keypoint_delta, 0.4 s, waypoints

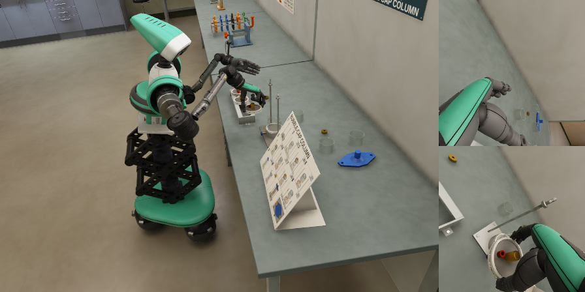R 77 769 1363, 6 98 -20, 91 2 41, 76, tips 15 3 125, 24 94 126, 6 94 126, -10 43 56, -22 42 51. L 101 741 1785, 42 -4 -91, -83 -41 -37, 96, tips 15 12 123, 21 -106 124, 4 -106 125, -13 -107 122, -28 -104 102. Base. Camera 1740, -6 58 81, 99 11 0

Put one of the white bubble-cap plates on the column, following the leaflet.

R552507496495502531480500468t500520499i499490501m500490499r500500500l500500500 L500500500 B500500500
